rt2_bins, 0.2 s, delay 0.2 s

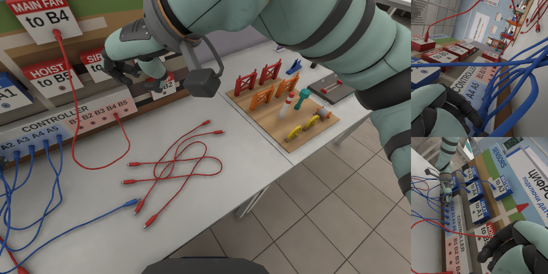R 413 106 328, 25 17 -95, 15 97 21, 7, tips 15 26 90, 15 54 91, 5 36 62. L 407 549 69, 61 -13 -78, -53 66 -53, 2, tips 15 -29 90, 16 -49 91, 5 -37 59. Base. Head 0 41. Camera 184 3 506, 60 0 -80, 0 -100 0

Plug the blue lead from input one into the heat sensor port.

0 128 128 128 128 128 128 234 128 128 128 128 128 128 128 128 128 128 129 129 128 128 128 229 128 128 128 128 128 128 128 128 128 128 128 128 128 128
